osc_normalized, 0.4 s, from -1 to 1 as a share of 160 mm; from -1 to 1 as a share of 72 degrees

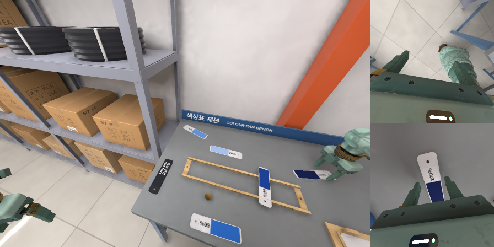R 314 -718 35, -1 1 -100, -97 23 1, 60. L 327 418 127, 0 0 -100, 0 -100 0, 110. Base. Head -11 39. Camera 139 -17 576, 76 -15 -63, -20 -98 0

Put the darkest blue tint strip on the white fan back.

[-0.001, -0.008, -0.132, 0.000, 0.000, 0.000, -0.09, 0.000, 0.000, 0.000, 0.000, 0.000, 0.000, -1.00, 0.000, 0.000, 0.000, 0.000, 0.000]
